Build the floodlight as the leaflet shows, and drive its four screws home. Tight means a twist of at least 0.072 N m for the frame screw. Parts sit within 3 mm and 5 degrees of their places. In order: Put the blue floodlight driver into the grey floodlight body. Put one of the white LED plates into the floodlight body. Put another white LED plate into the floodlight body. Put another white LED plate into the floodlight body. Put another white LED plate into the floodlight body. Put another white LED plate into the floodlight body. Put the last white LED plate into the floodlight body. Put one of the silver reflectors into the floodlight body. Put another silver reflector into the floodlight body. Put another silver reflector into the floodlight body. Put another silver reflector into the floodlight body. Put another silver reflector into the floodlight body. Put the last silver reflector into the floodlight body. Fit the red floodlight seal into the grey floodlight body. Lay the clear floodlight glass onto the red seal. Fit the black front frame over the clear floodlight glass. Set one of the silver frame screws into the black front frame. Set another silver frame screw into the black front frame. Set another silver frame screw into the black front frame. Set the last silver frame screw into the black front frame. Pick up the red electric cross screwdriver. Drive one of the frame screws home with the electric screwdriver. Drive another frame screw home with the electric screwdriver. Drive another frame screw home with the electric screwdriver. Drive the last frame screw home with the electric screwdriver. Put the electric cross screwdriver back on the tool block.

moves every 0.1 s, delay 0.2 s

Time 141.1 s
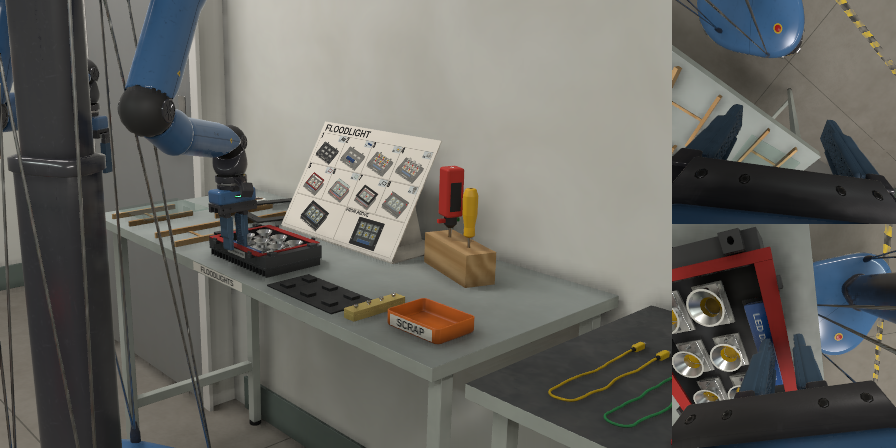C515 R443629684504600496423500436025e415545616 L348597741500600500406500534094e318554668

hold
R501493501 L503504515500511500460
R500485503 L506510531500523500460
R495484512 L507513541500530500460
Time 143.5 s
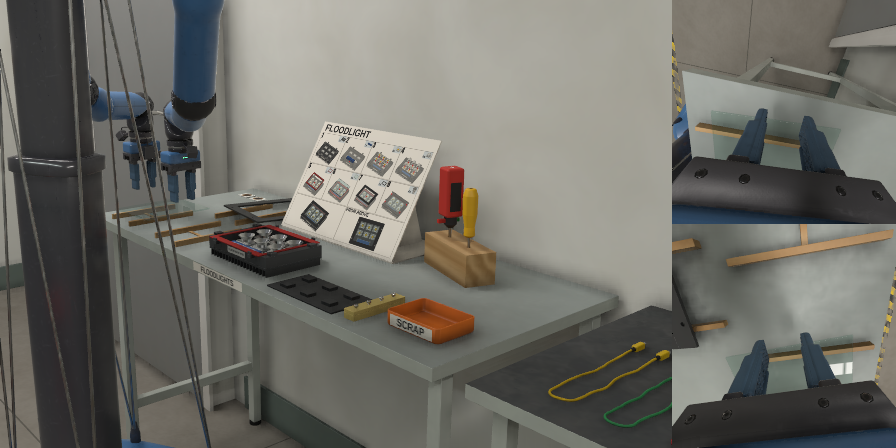C515 R396625782500600499426500433040e419549708 L361625821500600500575500567040e342549745

hold
R500512500 L499511497500499500500
R500523501500499500500 L498521495500498500500
R499522501 L498522497
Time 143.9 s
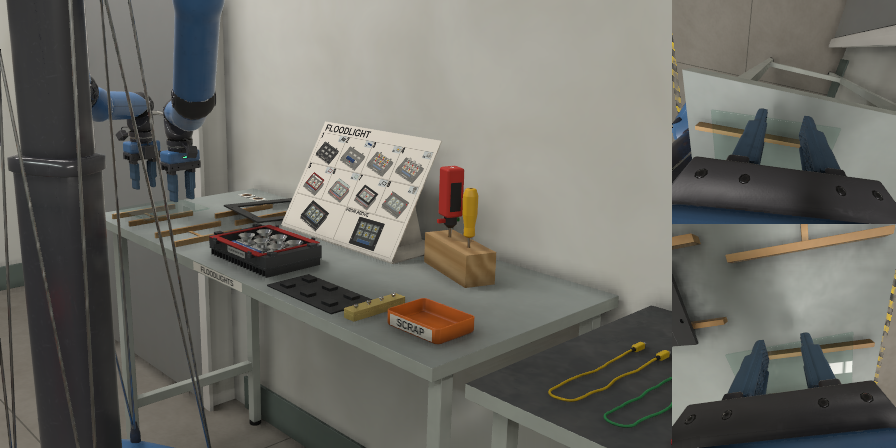C515 R396627781500600500426500433040e419549708 L361627820500600500574500567040e343549745

R499517501501499500500 L499517499
R500512501 L500512500
R500508500 L501507500
R499504501 L502503498
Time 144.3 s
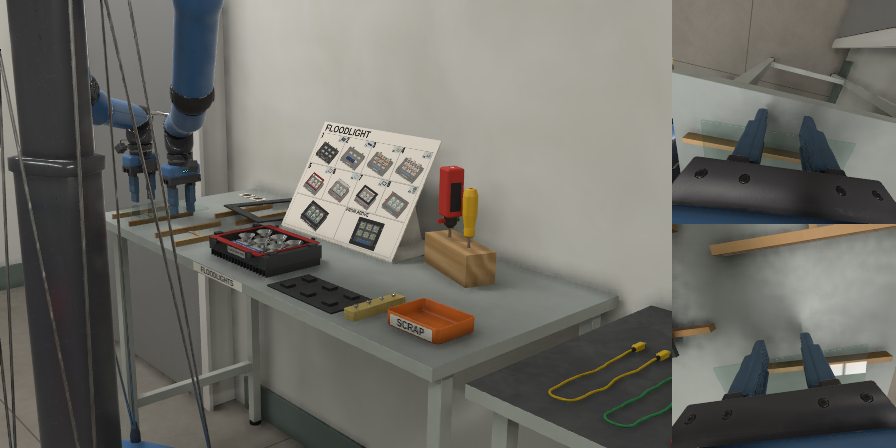C515 R395635782500600500427500432040e418546711 L360635819500600500573500568040e343548747

R497501502 L502501496
R497499503 L503500496
R497499504 L503500496
L503500497
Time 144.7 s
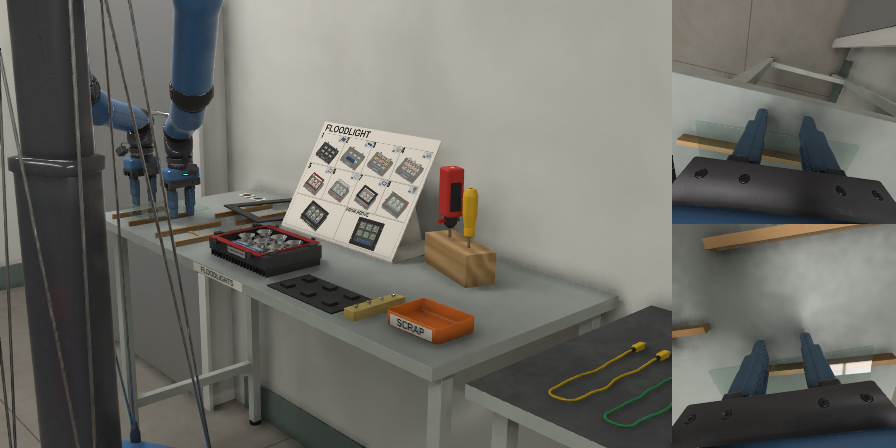C515 R395637783500600500427500432040e417545713 L361636819500600500573500568040e343548746

hold
hold
R497499504 L503500496499500499500
R496498504 L504499496
R496494505 L504495496
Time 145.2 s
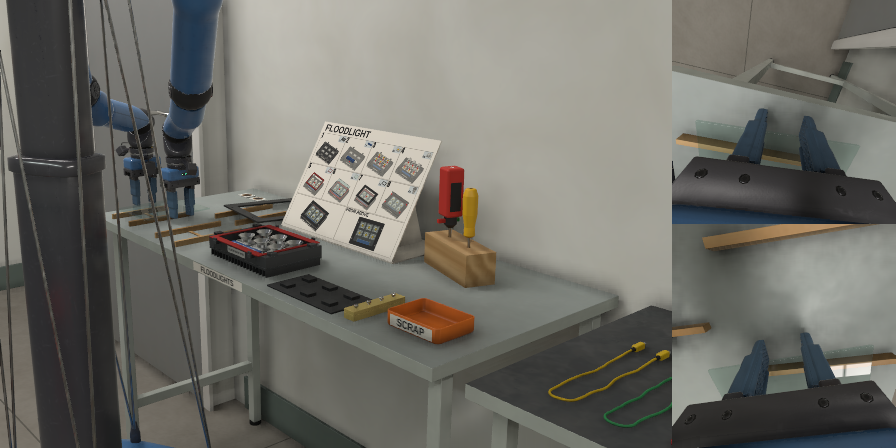C515 R395637783501600499427500432040e417544714 L361636819499600501573500568040e343549746

R497488503 L505489495
R499478497502504501500 L511482491499503499500
R502473487502508501500 L519477486499508499500
R506472478502511502500 L528476480498512499500
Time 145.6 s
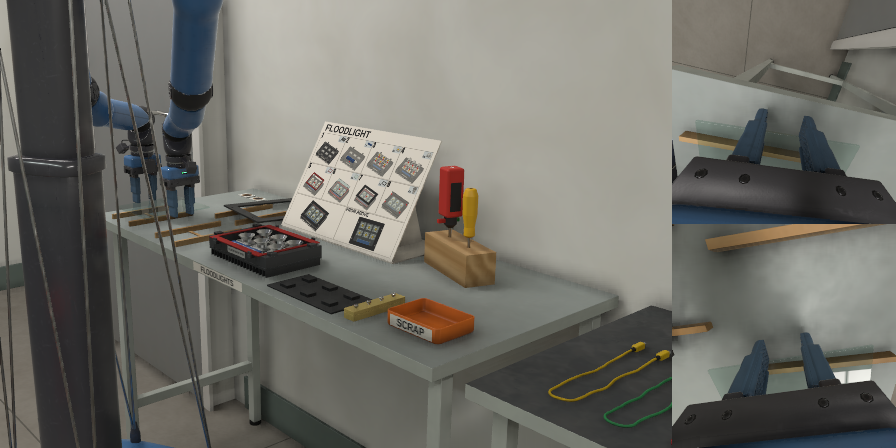C515 R395634782502600499426500433040e418547710 L362633818499600501574500567040e343550743

R509475471502514502500 L535478475498514499500
R509479470502516501500 L538483473498516499500
R509484470502517501500 L539488473498517499500
R509489472502517501500 L539493472497517499500
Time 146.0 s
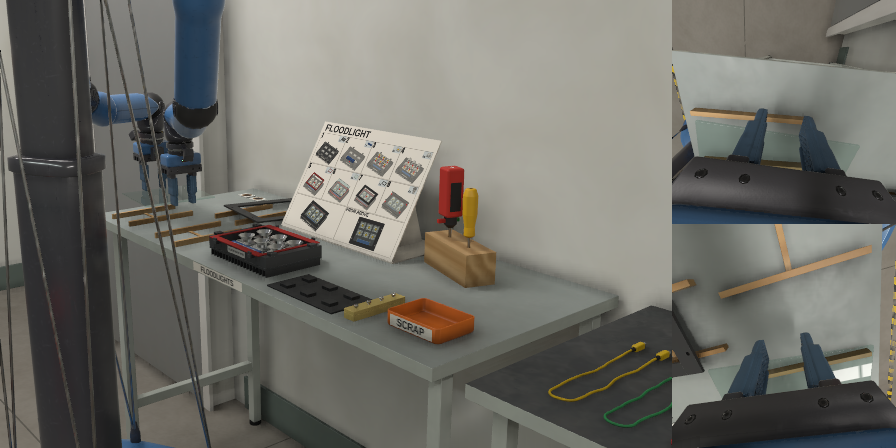C515 R400623768501600499413501451040e424556693 L376622810499600502587500549040e346553736

R509493472502516501500 L538497471497516499500
R509495473502516501500 L538499469497516499500
R509496473502517501500 L539500468497517499500
R509497474502517501500 L539500467497517499500
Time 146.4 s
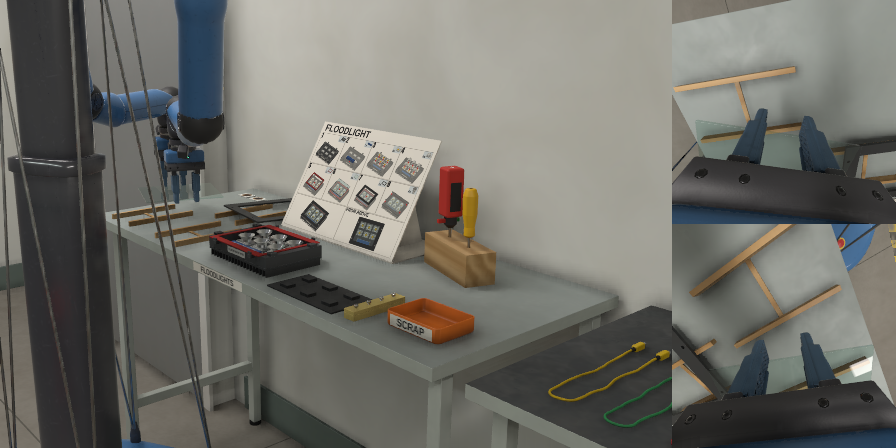C515 R404621755501600498404500471040e429560678 L390620802499600502596500529040e350554731

R509497475502517501500 L538501467498517500500
R509497477503517500500 L538501466498517500500
R510498478503517500500 L538501465497517500500
R510498478502517500500 L537501464497517500500
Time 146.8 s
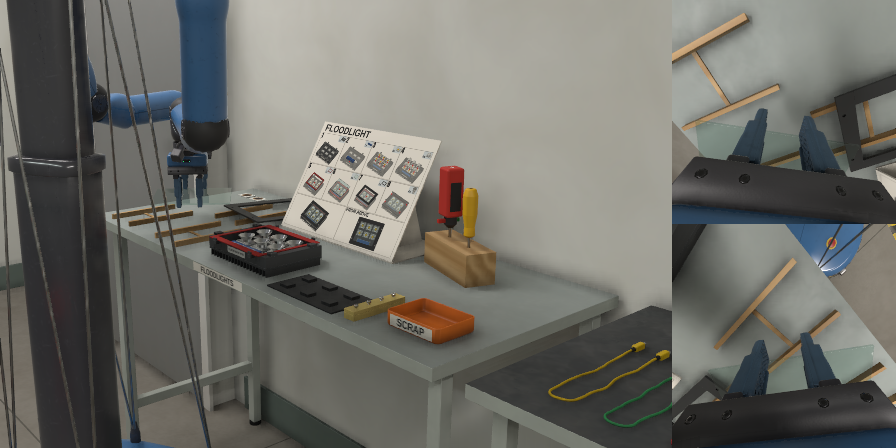C515 R409620741500600498400500497040e433561664 L407619790500600503600500503040e356554728

R510497479502516500500 L536501464497516500500
R510498483502515500500 L531502466497515500500
R509499487502513500500 L527502470498513500500
R506502492503509500500 L518505476498509501500
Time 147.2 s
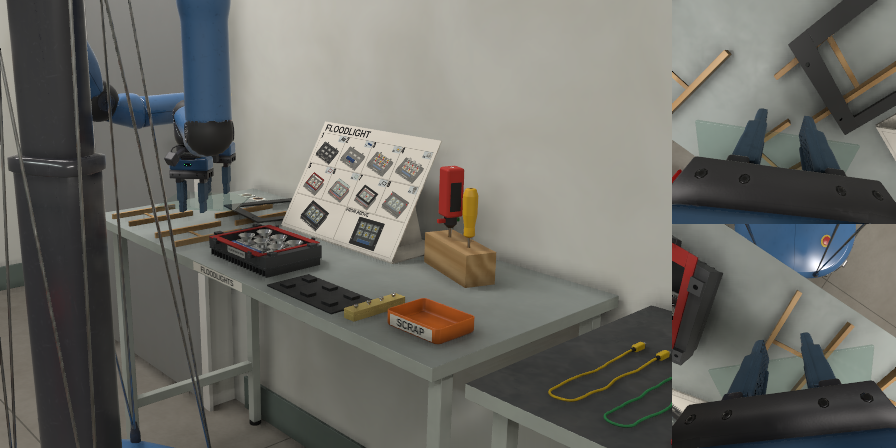C515 R413621728500600498403501524040e436560653 L425620776501600502597500476040e362552725

R504504497503506499500 L511507482497506501500
R503503502502504499500 L505507488
R502502504 L500506492498502501500
hold
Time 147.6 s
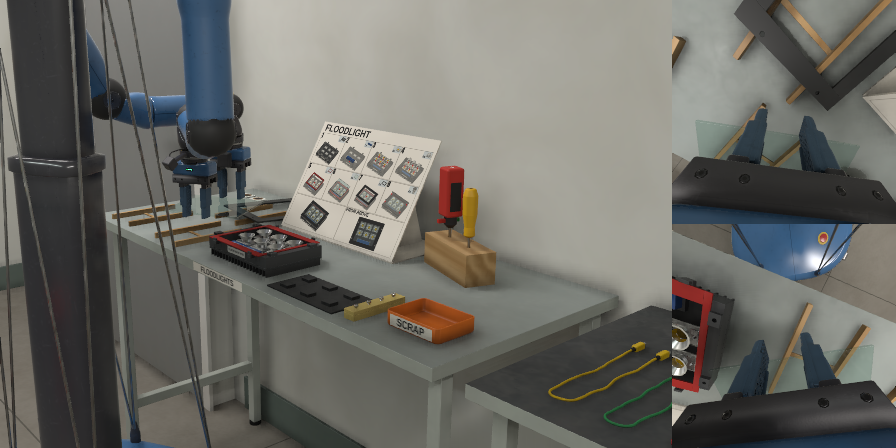C515 R415623724500600498406501534040e438559648 L432622770501600502594500466040e366551725

hold
hold
B499500497
L497501494497500501500 B498498487
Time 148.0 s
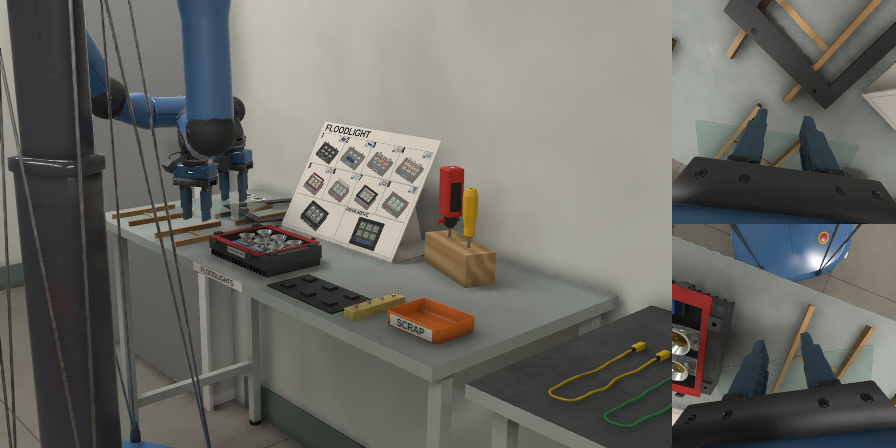C515 R415623724500600498406501534040e438559648 L432622770501600502594500466040e366551724

B496497473
B493496459
B491495448
B489493439
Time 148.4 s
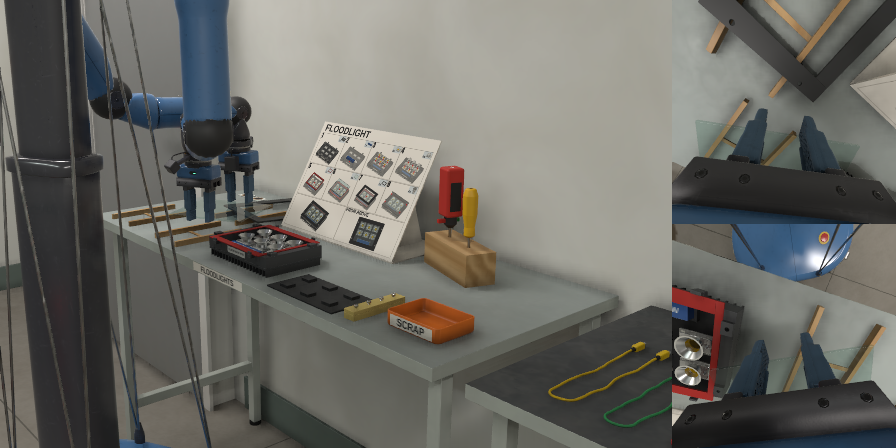C515 R420624719500600497409501541040e437559641 L440623763501600501591499459040e371551723

B488493433
B488493429
B488493429
B488493432
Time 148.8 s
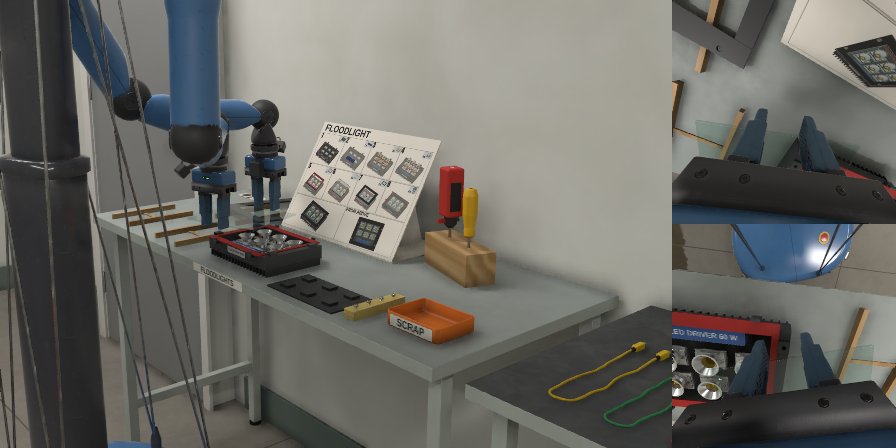C515 R431623702499600498419501559040e432559624 L460622742501600501581500441040e384551717

B489494438
B491495447
B493495458
B495497471
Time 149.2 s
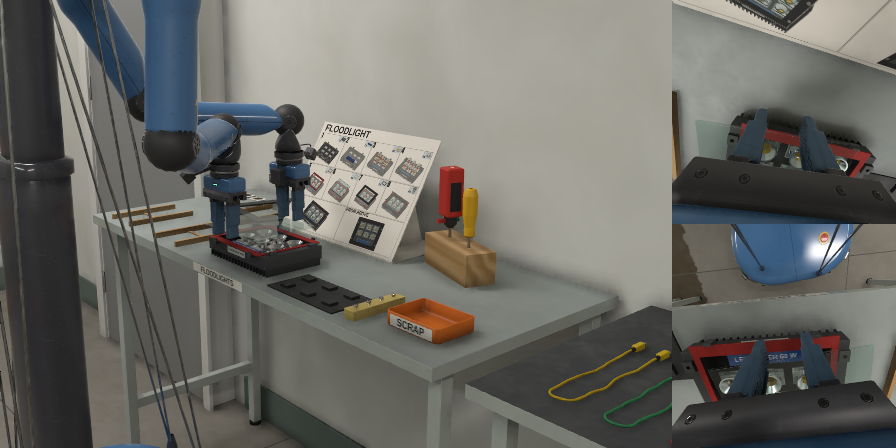C515 R438623685499600498432501573040e424559608 L474622719502600501568500427040e395551709

B498499485
hold
hold
hold
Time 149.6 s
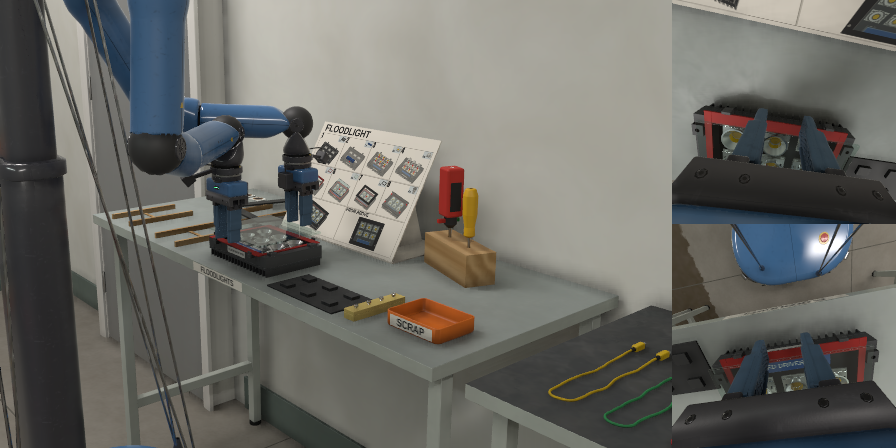C515 R440623680499600498436501577040e421559604 L477622711502600501564500423040e398551706

hold
hold
R502498504501500500500 L493505495498500504500
R501500504500500502500 L491509496497500505500
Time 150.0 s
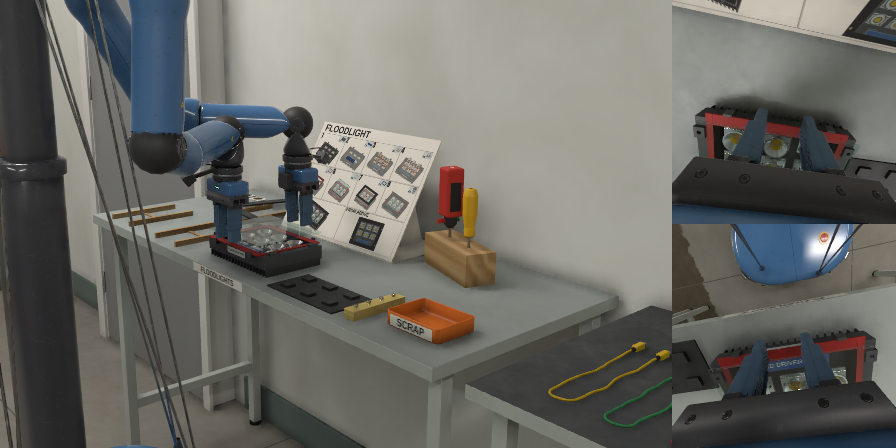C515 R440623680499600498436501577040e421559604 L477622712502600501564500423040e398551706

R502502505 L493510497497500504500
R503502506 L494509497
R503500505
hold
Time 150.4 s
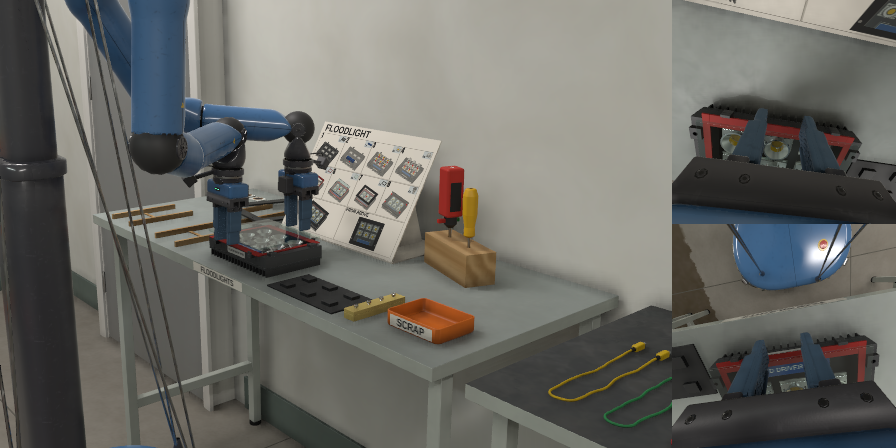C515 R439625680496600496436500577040e421560605 L477626712499600499564500423040e399550707

hold
R504499504502501499500 L495503496498500503500
R504499505501501500500 L495505496
R505499506 L496504497498500503500
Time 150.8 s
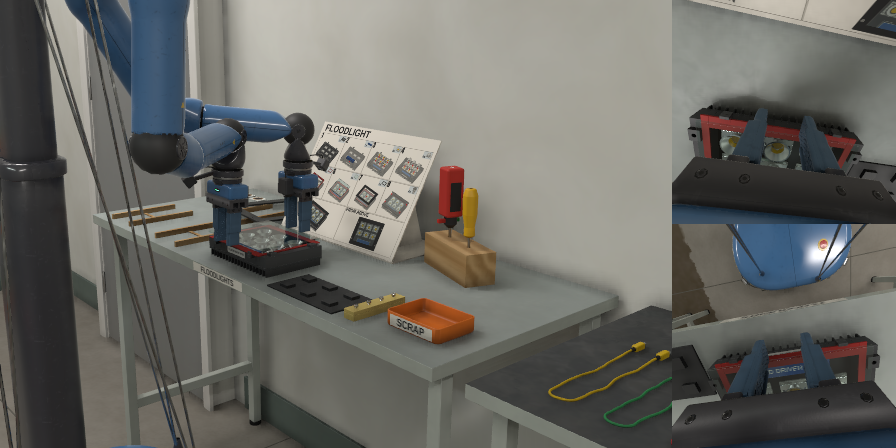C515 R439625680495600496436500577040e421560605 L476626712498600499564500423040e400550707

R505500506 L496504498
R505501506503500498500 L495503498499500502500
R504501505503500497500 L494502497500500501500
R503501504503500497500 L494502496500500501500
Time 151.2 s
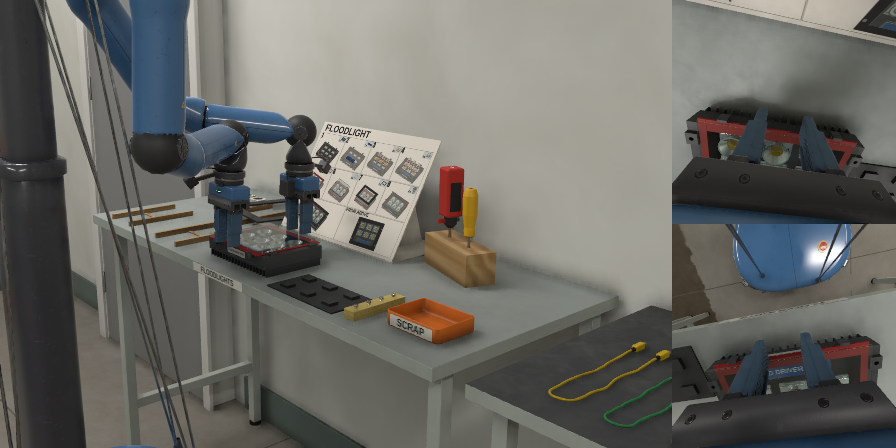C515 R439626681495600496436500577040e421560606 L477627712498600499564500423040e401549707

R503500504503500497500 L494501496500500501500
hold
hold
R501499502 L497501498
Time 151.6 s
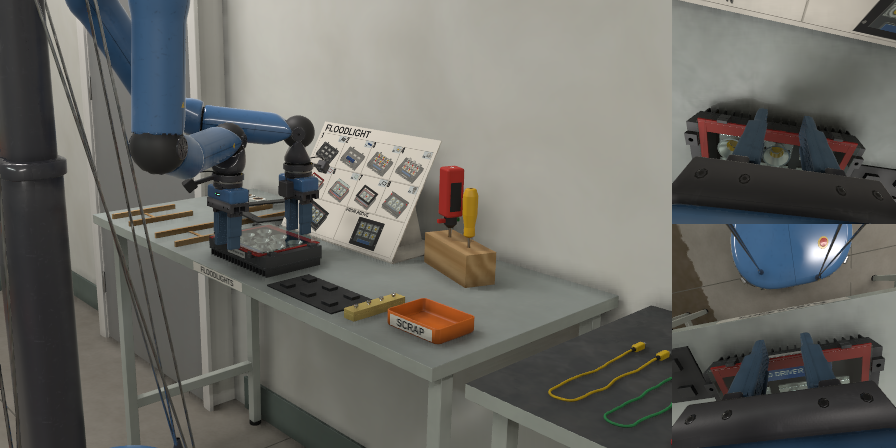C515 R439627680496600497436500577040e421560605 L477627712500600500564500423040e399550706

R499500500 L499500500
R498500499 L501500501
R497499497 L503498502
R497494497 L502493502
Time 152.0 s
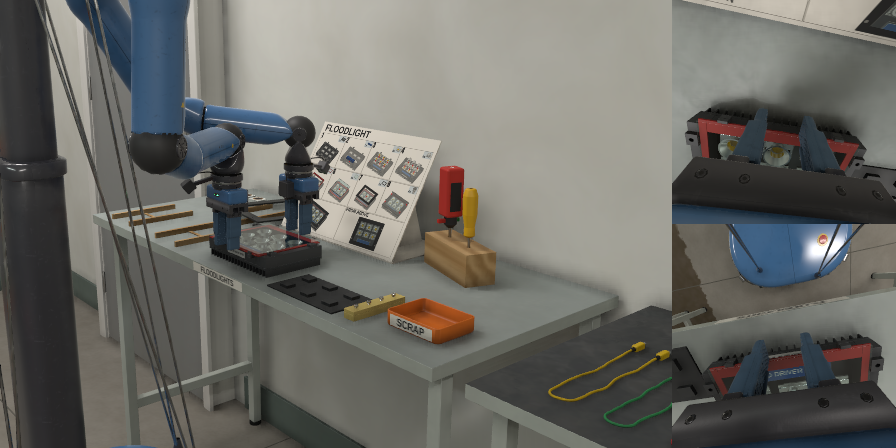C515 R439628680498600498436500577040e421559604 L477628712498600499564501423040e401549707

R498488498 L501488502
R499484499 L501484501
R499482500 L500482500
R499488500 L500489500
